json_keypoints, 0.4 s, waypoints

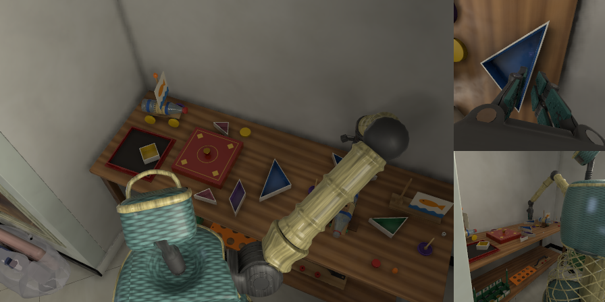R 605 -693 812, 0 1 -100, 75 -66 -1, 20. Camera -336 -193 2309, 57 3 -82, -6 -100 -8
{"arm": {"points": [605.4, -693.8, 932.2, 590.1, -679.8, 812.3, 620.1, -706.3, 812.1]}}

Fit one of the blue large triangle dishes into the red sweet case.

{"arm": {"points": [605.1, -694.2, 897.5, 590.8, -680.3, 777.5, 620.9, -706.7, 777.5]}}
